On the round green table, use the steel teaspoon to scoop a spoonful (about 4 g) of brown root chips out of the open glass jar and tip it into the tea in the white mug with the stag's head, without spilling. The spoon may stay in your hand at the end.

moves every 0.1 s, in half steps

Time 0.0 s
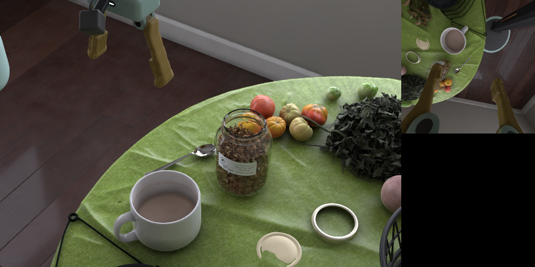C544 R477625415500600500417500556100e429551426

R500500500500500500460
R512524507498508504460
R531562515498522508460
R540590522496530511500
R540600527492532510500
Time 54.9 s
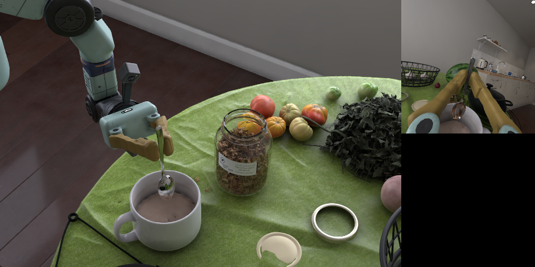C544 R487648398546465419413499451005e452618444

hold
hold
hold
hold
hold
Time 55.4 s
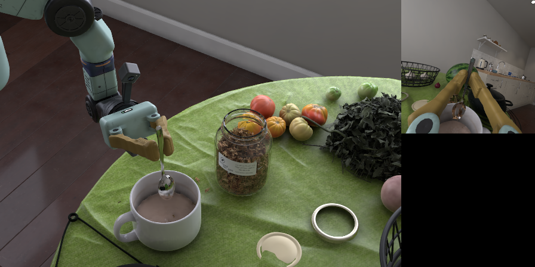C544 R487648398546465419413499451005e452618444

hold
hold
hold
hold
hold
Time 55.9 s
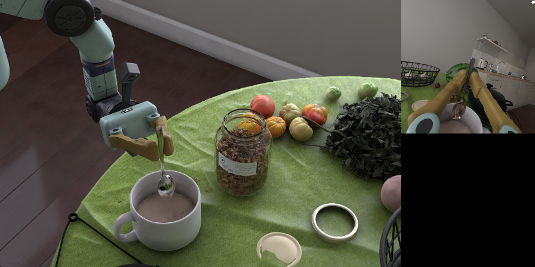C544 R487648398546465419413499451005e452618444

hold
hold
hold
hold
hold
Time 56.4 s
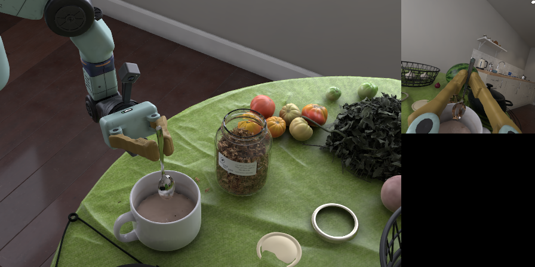C544 R487648398546465419413499451005e452618444

hold
hold
hold
hold
hold
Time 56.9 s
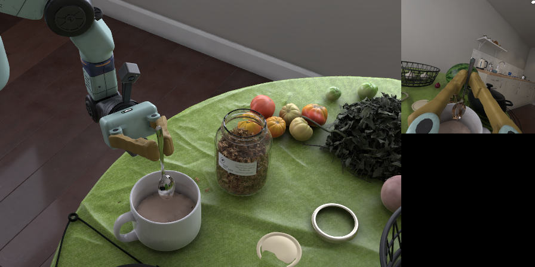C544 R487648398546465419413499451005e452618444

hold
hold
hold
hold
hold
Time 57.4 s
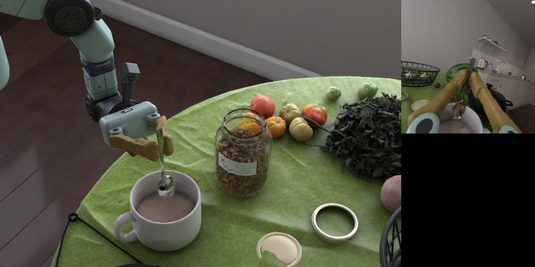C544 R487648398546465419413499451005e452618444

hold
hold
hold
hold
hold
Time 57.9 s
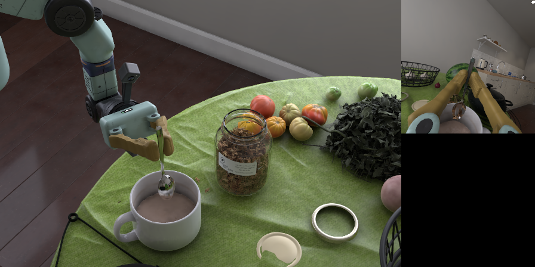C544 R487648398546465419413499451005e452618444

hold
hold
hold
hold
R495494509504500502500
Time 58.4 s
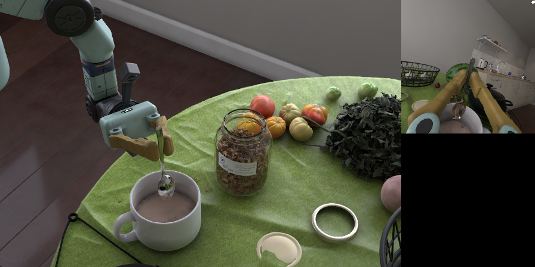C544 R487648398546465419413499451005e452618444

R493492512505500503500
R504500493498500499500
R514508474493500496500
R503502490498500499500
R489494519505500503500
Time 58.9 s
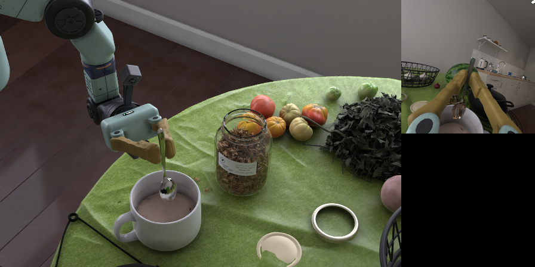C544 R488648397546464419413499451005e453618443

R495498509502500501500
R511506481493500496500
R510506482495500497500
R497500505
R491498516
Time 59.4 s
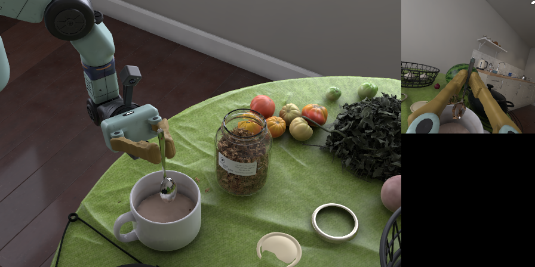C544 R488648397546464419413499451005e452619443

hold
hold
R501500498502500501500
hold
hold
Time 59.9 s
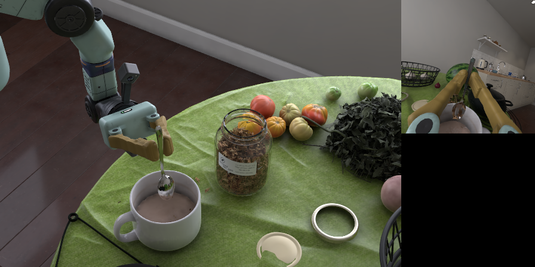C544 R487648398546464419413499451005e452618444

hold
hold
hold
hold
hold
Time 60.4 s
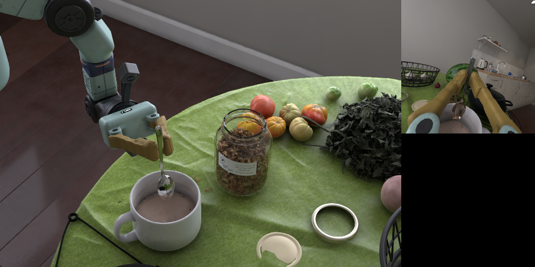C544 R487648398546464419413499451005e452618444

hold
hold
hold
hold
hold
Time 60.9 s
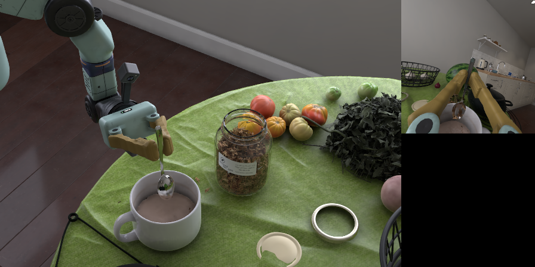C544 R487648398546464419413499451005e452618444

hold
hold
hold
hold
hold
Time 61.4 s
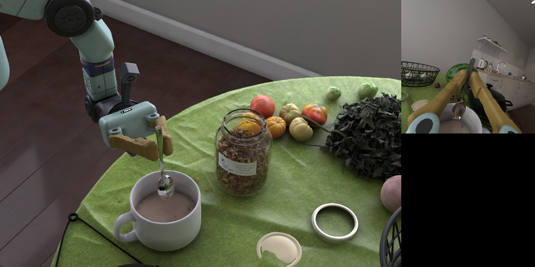C544 R487648398546464419413499451005e452618444

hold
hold
hold
hold
hold
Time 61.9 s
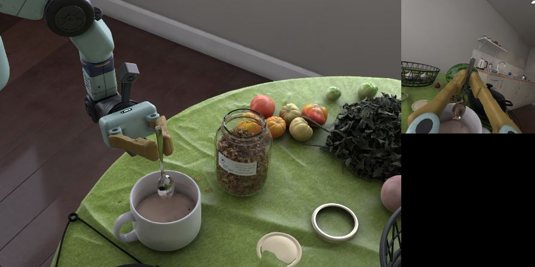C544 R487648398546464419413499451005e452618444

hold
hold
hold
hold
hold
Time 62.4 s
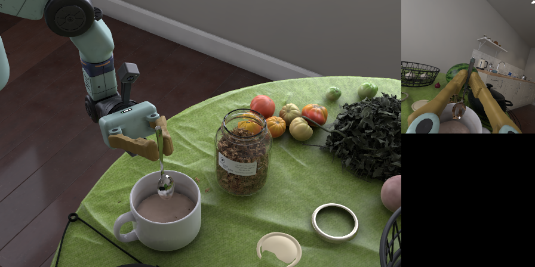C544 R487648398546464419413499451005e452618444

hold
hold
hold
hold
hold
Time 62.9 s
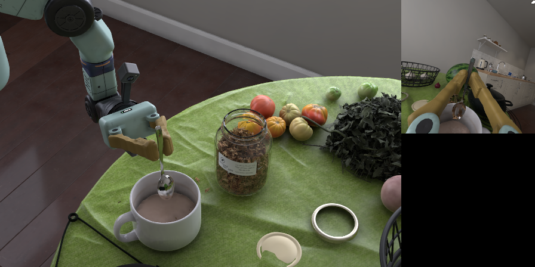C544 R487648398546464419413499451005e452618444

hold
hold
hold
hold
hold
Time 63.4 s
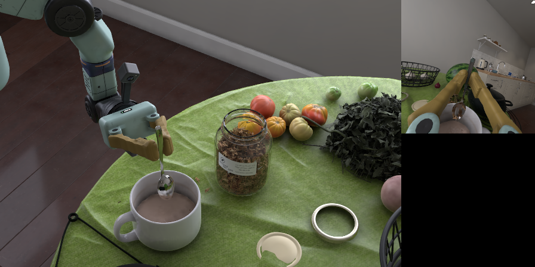C544 R487648398546464419413499451005e452618444

hold
hold
hold
hold
hold
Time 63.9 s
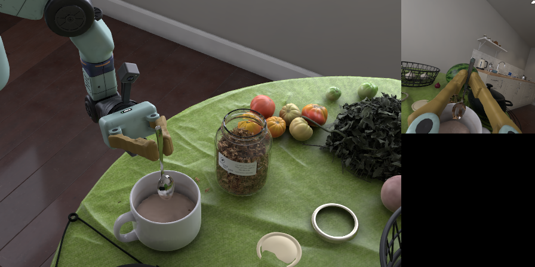C544 R487648398546464419413499451005e452618444

hold
hold
hold
hold
hold
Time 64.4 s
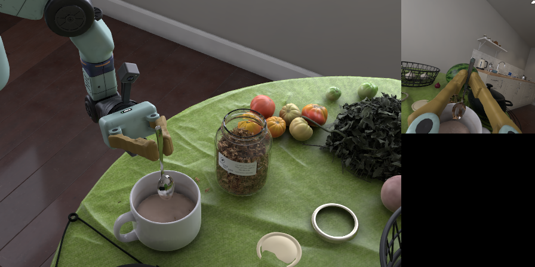C544 R487648398546464419413499451005e452618444

hold
R513474498510490508500
R523448496519480515500
R524434493524478518500
R523436495523478517500
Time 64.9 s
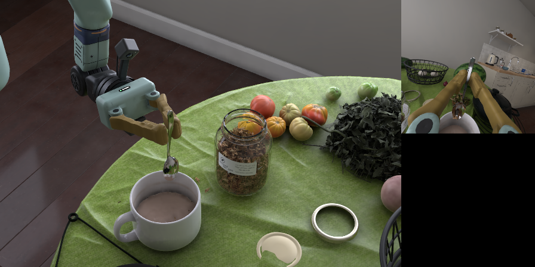C544 R491637397560481422420498440005e456601444

R529444502521476516500
R535454508518474517500
R545468518516474516500
R555482528514472517500
R567496541510470515500
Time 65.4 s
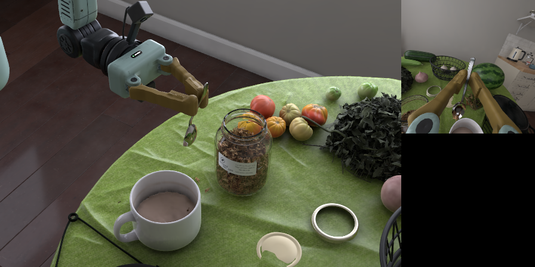C544 R503629401577503437437498423005e452577438

R575508550508468514500
R581516556509468512500
R583520557508468514500
R581520556508468514500
R574524552508470511500
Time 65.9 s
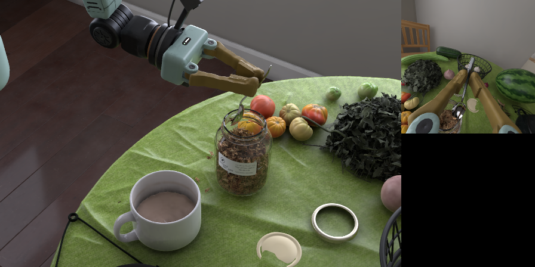C544 R523633415590516460460498409005e452575437

R544542536500480496500
R511564517494490481500
R493572508490496476500
R491566504493500480500
R495552502496500486500
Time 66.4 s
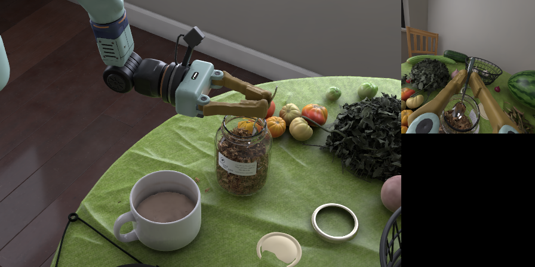C544 R526648419594500466466499406005e457596438

R498542499
R496528500499500497500
R490518501500500500500
R488512505502500505500
R491510504503500511500
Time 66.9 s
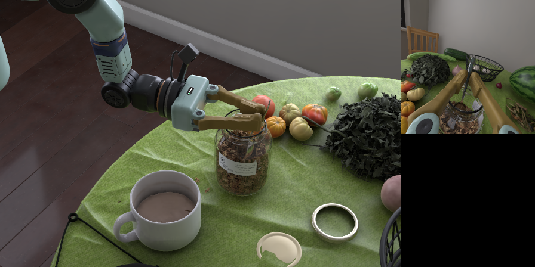C544 R524654420594501466466499406005e457604438

R494508503506500515500
R497508501507500517500
R497508501507500520500
R497506501508500523500
R496506500508500523500
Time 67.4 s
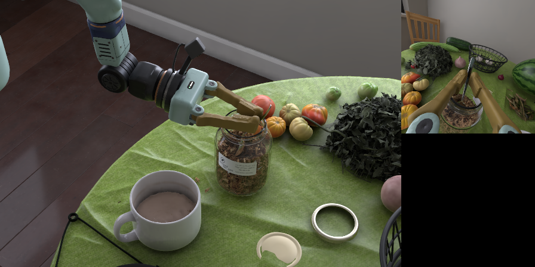C544 R523656420592519467466499406005e457596438

R496506500508500523500
R498506499506500522500
R503504499506500522500
R508500498509500521500
R511494497509500521500
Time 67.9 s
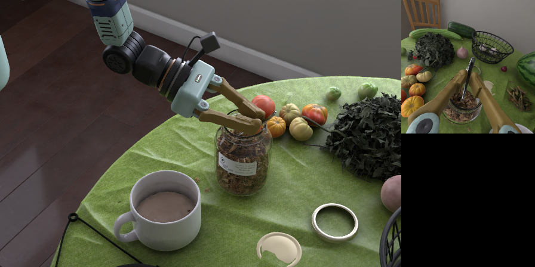C544 R524657420587539469466499406005e456587437

R509488496507500517500
R509484496506500515500
R509486496506500515500
R511490497505500516500
R511496497506500519500
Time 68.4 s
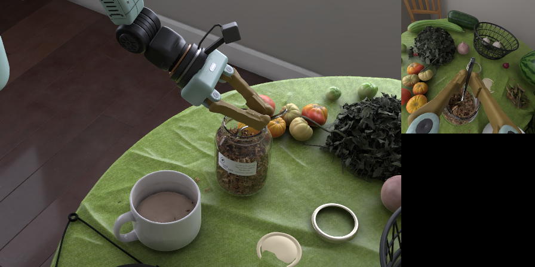C544 R526654419581551471466499406005e454579435

R512500495507500520500
R510502494507500520500
R509504496507500520500
R509504496506502522500
R509504496507502520500
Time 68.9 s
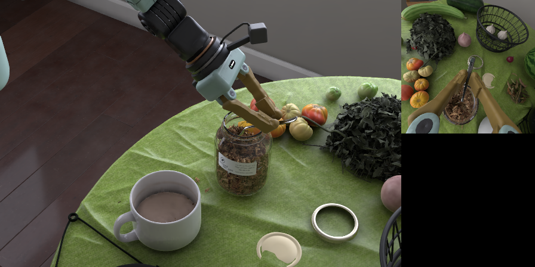C544 R529655417568568474466499406005e453578433

R512500495507500517500
R515498494505498512500
R519494494502500508500
R520492493501500507500
R513492498492504510500
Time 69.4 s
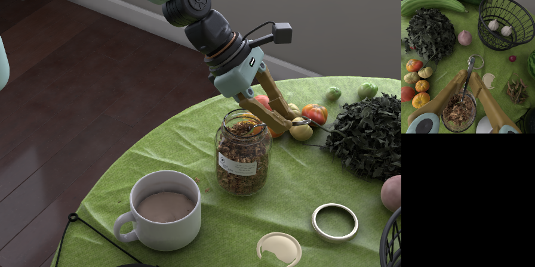C544 R533653416561575476466498406005e454581431

R504492500484510509500
R499494502494504503500
R499496502512492495500
R498496499523486492500
R497498501525486491500
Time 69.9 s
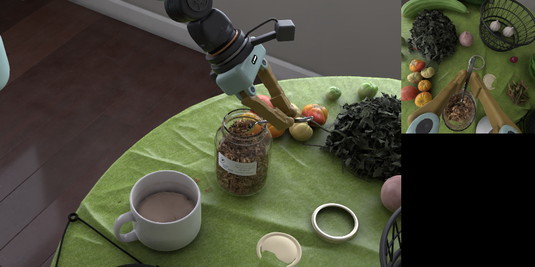C544 R534652416563576482469503405005e454580430

R499496502517490493500
R500494500497502501500
R501492498483510507500
R506490494485510510500
R507490495498506512500
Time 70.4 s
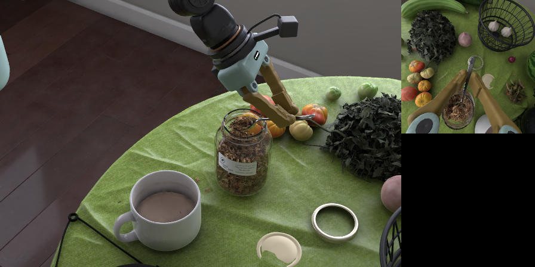C544 R534650416560577478466499406005e454580430

R505494496503502515500
R505492498506500515500
R505488498506500515500
R504484502506498515500
R501488503504498509500
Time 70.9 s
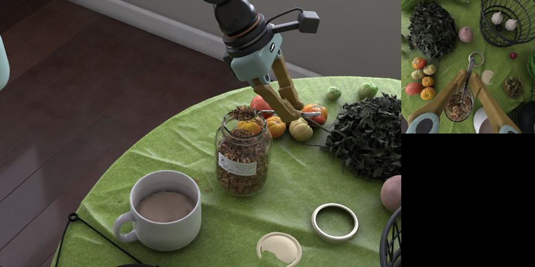C544 R535648415549585482466499406005e456588429

R499494502
hold
hold
hold
hold
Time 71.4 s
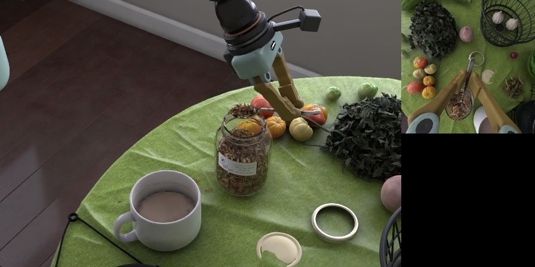C544 R535647415549585482466500406005e456588429

hold
hold
hold
hold
hold
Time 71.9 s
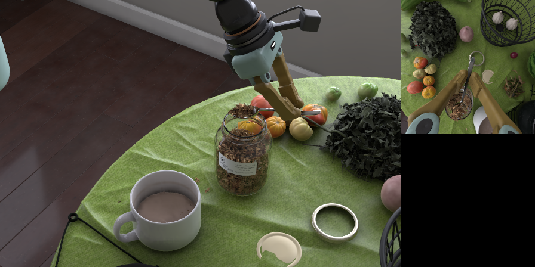C544 R535647415549585482466500406005e456588429

hold
hold
hold
hold
hold
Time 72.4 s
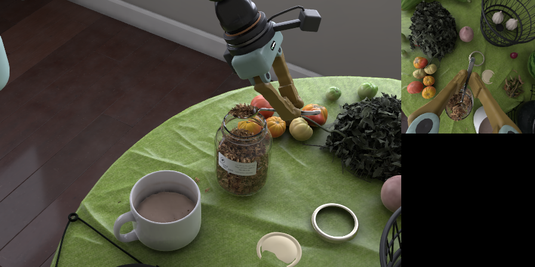C544 R535647415549585482466500406005e456588429

hold
hold
hold
hold
hold
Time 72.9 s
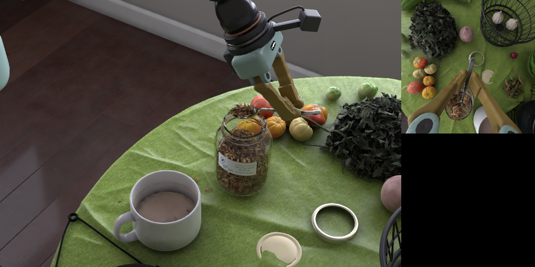C544 R535647415549585482466500406005e456588429

hold
hold
hold
hold
hold
